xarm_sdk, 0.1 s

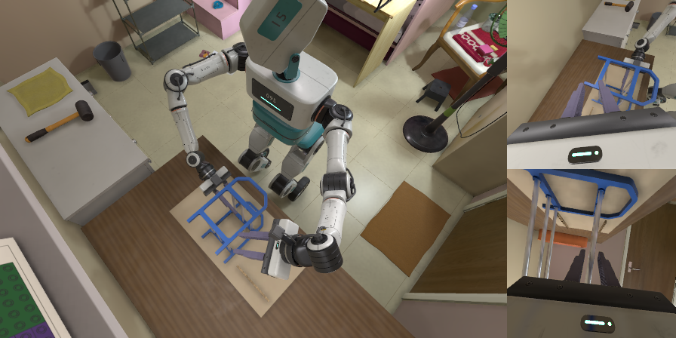R 506 151 154, 6 94 -34, -100 6 0, 31. L 626 291 426, 31 -63 -71, -90 -45 0, 34. Base. Camera 697 390 1162, -32 -28 -91, -67 75 1
right.set_servo_cartesian([505.6, 150.9, 153.5, -179.4, 70.0, -93.1])
right.set_gripper_position(208)
left.set_servo_cartesian([625.7, 291.0, 426.0, 180.0, -44.8, -63.5])
left.set_gripper_position(228)
base.move(0.0, 0.0, 0.0)

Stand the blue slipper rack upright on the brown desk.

right.set_servo_cartesian([507.7, 172.6, 153.5, -179.2, 70.0, -93.3])
left.set_servo_cartesian([625.7, 291.1, 426.0, 179.9, -44.8, -63.5])
